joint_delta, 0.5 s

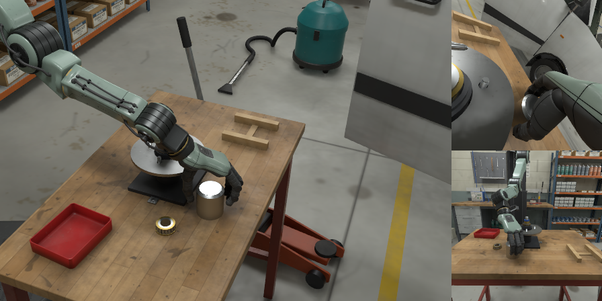R joints 33 42 40 29 -55 -54, 728 -307 48, 1 -2 -100, 98 17 0, 75, tips 20 10 149, 28 103 150, 5 105 150, -16 99 146. Torso joints 729. Base. Camera 681 -1312 898, 7 81 -58, 100 -6 4

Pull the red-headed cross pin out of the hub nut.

R500494525494483511512t500493500i500505500m501504500r500509500 B500500500
